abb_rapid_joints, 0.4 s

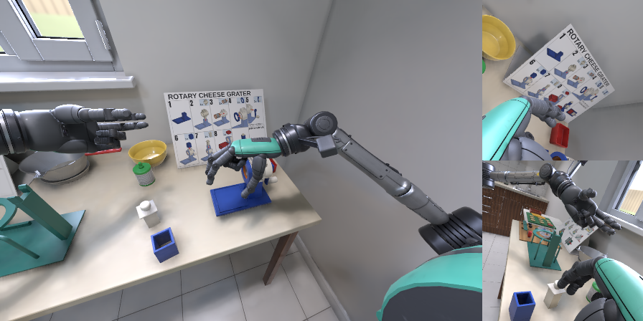R joints 34 61 -16 126 111 -62 -17, 395 -103 203, -13 49 -86, 44 81 39, 67, tips 15 6 124, 24 88 126, 6 88 126, -10 40 66, -21 39 59. L joints 76 67 -56 121 -80 34 -77, 506 59 326, -1 -100 -1, -86 1 51, 92, tips 15 7 124, 24 -100 125, 6 -100 125, -10 -40 66, -21 -39 60. Torso joints 210. Base. Camera 158 -31 471, 72 -30 -62, -34 -94 6
T_ROB_R: MoveAbsJ [34.2,60.6,-16.2,125.6,111.0,-62.4,-17.2], vmax, fine, tool0;
T_ROB_R: g_MoveTo 66.6;
T_ROB_R: Set_thumb [15.0,6.2,124.5];
T_ROB_R: Set_index [23.7,87.6,125.8];
T_ROB_R: Set_middle [6.1,87.9,125.6];
T_ROB_R: Set_ring [-9.8,40.4,65.8];
T_ROB_R: Set_little [-21.1,38.8,59.1];
T_ROB_L: MoveAbsJ [75.6,67.5,-55.9,121.2,-79.5,33.7,-77.0], vmax, fine, tool0;
T_ROB_L: g_MoveTo 92.0;
T_ROB_L: Set_thumb [14.9,6.8,124.3];
T_ROB_L: Set_index [24.2,-100.0,125.2];
T_ROB_L: Set_middle [6.4,-100.4,125.1];
T_ROB_L: Set_ring [-9.9,-40.3,65.6];
T_ROB_L: Set_little [-21.4,-39.1,60.0];
Set_torso [210.3];
Set_base [0.0,0.0,0.0];

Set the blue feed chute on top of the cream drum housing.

T_ROB_R: MoveAbsJ [48.3,47.8,-35.2,127.4,91.3,-66.1,-15.6], vmax, fine, tool0;
T_ROB_R: g_MoveTo 66.8;
T_ROB_R: Set_index [23.7,87.8,125.8];
T_ROB_R: Set_middle [6.1,88.1,125.6];
T_ROB_R: Set_ring [-9.9,40.1,66.2];
T_ROB_R: Set_little [-20.8,38.9,59.2];
T_ROB_L: MoveAbsJ [75.6,67.5,-55.9,121.2,-79.5,33.7,-77.1], vmax, fine, tool0;
T_ROB_L: g_MoveTo 91.9;
T_ROB_L: Set_thumb [15.0,5.8,124.3];
T_ROB_L: Set_middle [6.3,-100.6,125.1];
T_ROB_L: Set_ring [-10.0,-40.3,65.6];
T_ROB_L: Set_little [-21.4,-38.4,59.3];
Set_base [0.0,0.1,0.0];
